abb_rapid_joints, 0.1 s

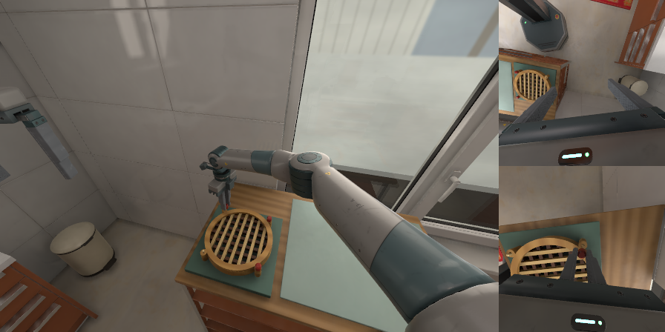R joints 82 -3 -101 51 -90 76 0, 712 64 108, 0 0 -100, 82 -57 0, 21. L joints 128 67 -99 109 113 -110 45, 474 426 499, 0 0 -100, 0 100 0, 128. Torso joints 799. Base. Camera 144 -3 739, 80 -6 -59, -7 -100 0
T_ROB_R: MoveAbsJ [81.9,-2.7,-101.1,51.2,-89.7,76.4,-0.5], vmax, fine, tool0;
T_ROB_R: g_MoveTo 20.9;
T_ROB_L: MoveAbsJ [128.5,67.1,-98.7,108.9,113.3,-110.2,44.8], vmax, fine, tool0;
T_ROB_L: g_MoveTo 128.0;
Set_torso [798.8];
Set_base [0.0,0.0,0.0];

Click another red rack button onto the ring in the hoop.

T_ROB_R: MoveAbsJ [81.8,-3.1,-101.1,50.5,-89.7,76.4,-0.8], vmax, fine, tool0;
T_ROB_R: g_MoveTo 0.0;
Set_base [-0.1,-0.1,0.0];
